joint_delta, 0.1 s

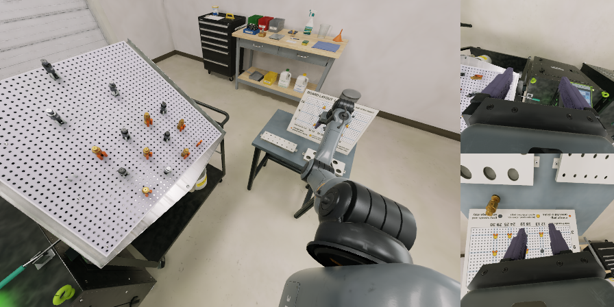R joints 6 41 91 68 -5 -87 -7, 76 -921 989, 10 -37 -92, 98 18 3, 45. L joints -11 145 40 115 -75 55 149, 383 261 1338, 0 0 -100, 0 100 0, 94. Torso joints 484. Base. Head -60 52. Camera 198 -65 1610, 31 -53 -79, -86 -51 0

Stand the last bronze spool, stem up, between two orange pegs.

R442528549438526528507500 L500501500500499500499500 B500500500 E501500
